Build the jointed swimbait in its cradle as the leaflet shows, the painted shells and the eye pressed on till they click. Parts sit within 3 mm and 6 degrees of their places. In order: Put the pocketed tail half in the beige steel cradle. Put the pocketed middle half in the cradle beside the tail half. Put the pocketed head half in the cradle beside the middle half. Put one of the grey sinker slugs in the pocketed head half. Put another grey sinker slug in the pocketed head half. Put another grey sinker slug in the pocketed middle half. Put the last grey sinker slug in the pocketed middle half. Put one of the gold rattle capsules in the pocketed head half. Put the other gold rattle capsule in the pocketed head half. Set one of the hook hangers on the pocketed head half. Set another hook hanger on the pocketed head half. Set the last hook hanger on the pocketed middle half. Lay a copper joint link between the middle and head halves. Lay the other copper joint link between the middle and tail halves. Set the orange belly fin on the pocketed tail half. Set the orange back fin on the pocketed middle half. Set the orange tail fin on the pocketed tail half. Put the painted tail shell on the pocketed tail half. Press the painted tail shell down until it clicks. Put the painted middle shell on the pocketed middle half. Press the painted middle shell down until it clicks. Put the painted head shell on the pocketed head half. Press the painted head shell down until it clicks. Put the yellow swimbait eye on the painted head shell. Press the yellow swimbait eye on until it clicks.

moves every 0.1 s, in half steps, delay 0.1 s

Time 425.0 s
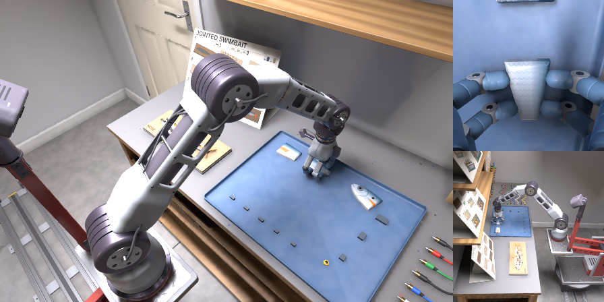C546 R560699415500600501571500571034t518475630i518525630m482520630r482480630e491584376

R478432509
R453428517
R420446528
R392478537499500501500
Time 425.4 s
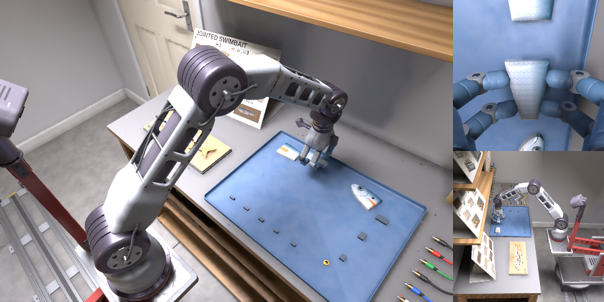C546 R555687416500600501570499571034t518475631i518525630m482520630r482480630e484577375

R381494542
R380498541
R378498542
R378498542
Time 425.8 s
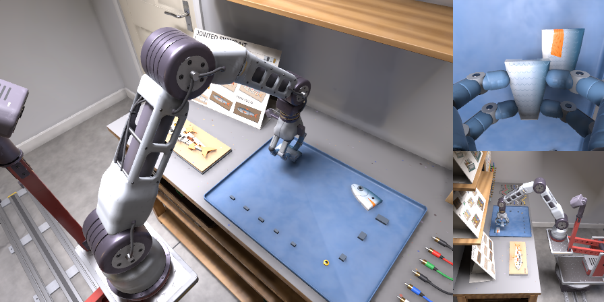C546 R530684425500600500571500571034t518475631i518525630m482520630r482480630e469568376

R380498541
R380498541
R380498541
R380498544
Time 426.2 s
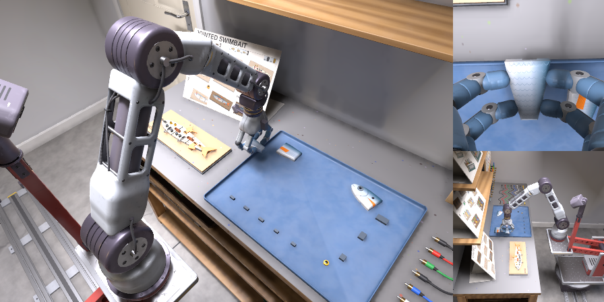C546 R507683432500600500571500571034t518475631i518525630m482520630r482480630e455562378

R380498544
R380498541
R381498539
R387500540
